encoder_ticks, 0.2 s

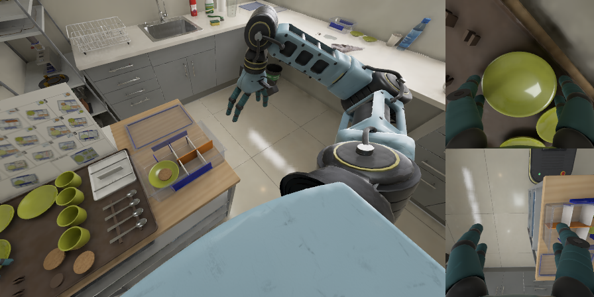R joints 62 75 -45 118 -88 109 130, 399 -330 231, 0 0 -100, 0 100 0, 112, tips 19 -66 131, 19 66 131, -19 66 131, -19 -66 131. L joints 68 68 -83 56 -89 73 30, 470 571 26, 0 0 -100, 74 67 0, 112, tips 19 69 129, 19 -69 130, -19 -68 130, -19 68 130. Torso joints 710. Base. Camera 113 -38 578, 46 -31 -83, -55 -83 0
2751,2901,1536,3389,1046,3286,3531,112,19,-66,131,19,66,131,-19,66,131,-19,-66,131,2816,2825,1101,2690,1037,2884,2386,112,19,69,129,19,-69,130,-19,-68,130,-19,68,130,710,0,0,2048

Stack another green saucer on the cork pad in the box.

2750,2901,1536,3389,1046,3286,3531,112,19,-66,131,19,66,131,-19,66,131,-19,-66,131,2814,2825,1100,2690,1037,2880,2386,112,18,69,130,19,-70,130,-19,-69,130,-19,69,130,710,0,0,2048
